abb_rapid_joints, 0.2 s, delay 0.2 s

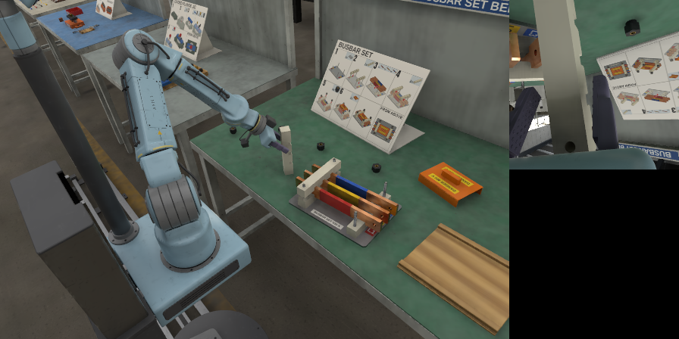R joints -73 46 -58 131 23 -4 43, 503 114 124, 60 -36 -71, 51 86 0, 55. Torso joints 564. Camera -119 -666 824, 42 65 -63, 78 -62 -12
MoveAbsJ [-73.2,46.2,-58.1,131.5,22.7,-4.3,43.4], vmax, fine, tool0;
g_MoveTo 54.8;
Set_torso [563.7];

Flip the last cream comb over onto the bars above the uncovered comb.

MoveAbsJ [-76.5,52.8,-59.5,133.3,28.0,-11.5,48.0], vmax, fine, tool0;
